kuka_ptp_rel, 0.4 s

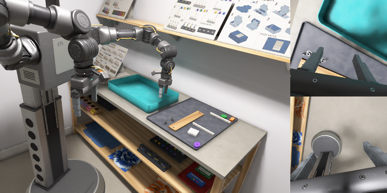R joints 135 37 -120 128 -68 27 169, 421 -260 350, 1 0 -100, 13 -99 0, 110. L joints 97 50 -113 92 -73 4 124, 523 417 146, -1 0 -100, 13 99 0, 69. Torso joints 792. Base. Camera 847 -801 733, -31 84 -44, 92 39 9

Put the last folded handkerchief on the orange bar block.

R: PTP_REL {A1 0.02, A2 0.14, A3 -0.01, A4 0.20, A5 0.02, A6 -0.11, A7 0.07}
L: PTP_REL {A1 -7.52, A2 -16.68, A3 -2.02, A4 -28.20, A5 5.54, A6 6.52, A7 -5.89}
